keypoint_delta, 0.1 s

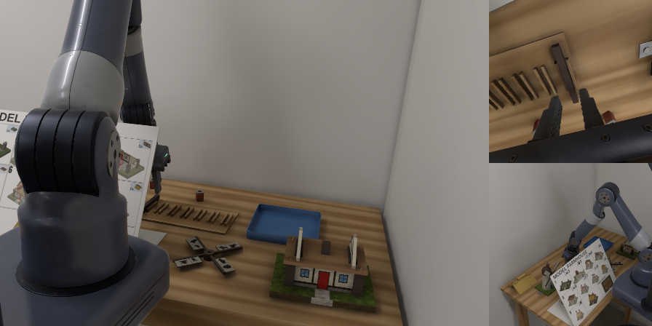R -215 425 1036, 8 96 28, -97 0 26, 28. Base. Camera 1305, 2 32 95, 100 -6 0

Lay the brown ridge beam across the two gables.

R500510503 B500500500
